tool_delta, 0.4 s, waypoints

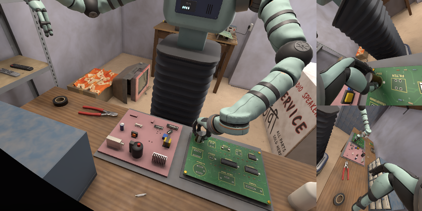R -400 203 651, 0 100 0, 66 0 -75, 81, tips 13 -10 103, 18 89 104, 3 90 105. L 212 469 421, 0 100 0, 44 0 -90, 18, tips 14 -22 104, 21 -53 105, 5 -54 104. Camera 525, 7 62 78, 99 -11 0

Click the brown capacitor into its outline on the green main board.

R499501501500500500500t500500500m500500500 L501499512500500500485t503468486i497516494m499514494
